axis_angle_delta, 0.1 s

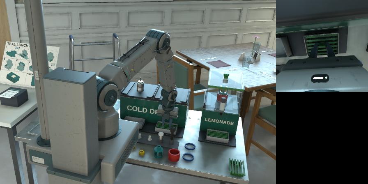R 587 -173 747, 19 3 -98, 5 -100 -2, 28. Base. Camera -857 -427 1620, 87 26 -42, 30 -95 3

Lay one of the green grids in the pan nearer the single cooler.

position: 0.0 0.1 -0.1; rotation: 0.81 0.59 -0.01 0.4; gripper: 4.0
base: 0.0 0.0 0.0
